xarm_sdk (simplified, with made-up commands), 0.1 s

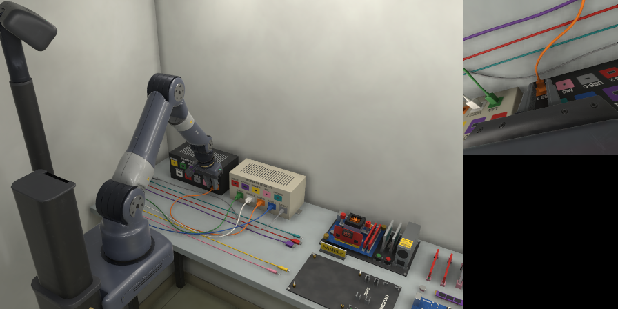R 577 45 856, 25 0 -97, 1 100 0, 23. Base. Camera -652 -841 1825, 74 47 -48, 54 -84 -1
arm.set_servo_cartesian([576.8, 44.9, 855.7, -179.8, 14.7, 179.7])
arm.set_gripper_position(176)
base.move(0.0, 0.0, 0.0)

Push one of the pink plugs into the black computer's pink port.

arm.set_servo_cartesian([562.0, 56.4, 875.9, -179.8, 14.6, 185.7])
base.move(0.1, 0.0, 0.0)
